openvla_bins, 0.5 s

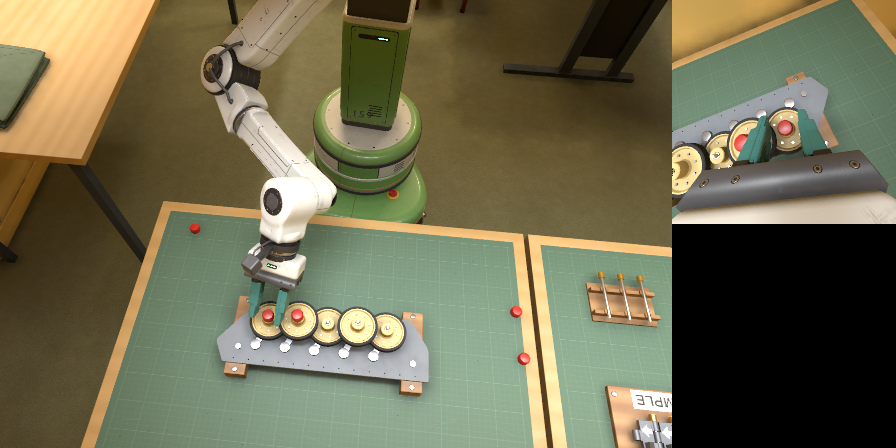R -127 163 894, -21 91 35, -95 -27 15, 39. Base. Camera 949, 1 -51 -86

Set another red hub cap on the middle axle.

89 75 142 129 145 155 105 128 128 128
